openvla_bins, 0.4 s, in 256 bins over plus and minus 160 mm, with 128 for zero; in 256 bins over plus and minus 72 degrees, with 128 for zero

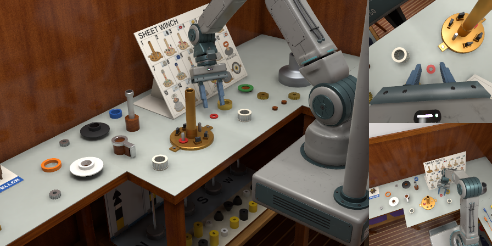R 93 -64 1654, 17 99 0, -96 17 -23, 45. Base. Camera 806, -4 -87 -49

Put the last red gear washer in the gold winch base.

130 131 131 128 129 129 104 128 128 128
